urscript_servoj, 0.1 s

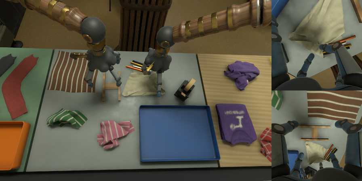R joints 59 74 -113 120 64 -78 -72, 531 -235 143, 0 0 -100, -75 66 0, 165, tips 0 -92 179, 92 0 179, 0 92 179, -93 0 179. L joints 17 90 -133 114 69 -51 -159, 483 31 78, 0 0 -100, 11 -99 0, 32, tips 0 26 179, 146 0 158, 0 -26 179, -146 0 158. Torso joints 484. Base. Camera 890 -125 800, -37 7 -93, 1 100 7
servoj([1.0359, 1.2992, -1.9756, 2.0968, 1.1183, -1.3691, -1.2568]) # right
rq_move(40) # right
set_thumb([0.000, -0.092, 0.179]) # right
set_index([0.092, 0.000, 0.179]) # right
set_middle([0.000, 0.092, 0.179]) # right
set_ring([-0.093, 0.000, 0.179]) # right
servoj([0.2963, 1.5732, -2.3288, 1.9853, 1.2050, -0.8916, -2.7806]) # left
rq_move(213) # left
set_thumb([0.000, 0.026, 0.179]) # left
set_index([0.146, 0.000, 0.158]) # left
set_middle([0.000, -0.026, 0.179]) # left
set_ring([-0.146, 0.000, 0.158]) # left
set_torso([0.484])
set_base([0.000, 0.000, 0.0000])

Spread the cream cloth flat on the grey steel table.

servoj([1.0594, 1.2754, -1.9719, 2.1131, 1.0990, -1.3931, -1.1328]) # right
set_index([0.093, 0.000, 0.179]) # right
set_ring([-0.092, 0.000, 0.178]) # right
servoj([0.2886, 1.5594, -2.3381, 1.9816, 1.1880, -0.8901, -2.7823]) # left
set_index([0.146, 0.000, 0.157]) # left
set_ring([-0.145, 0.000, 0.158]) # left
set_base([0.000, 0.000, -0.0002])
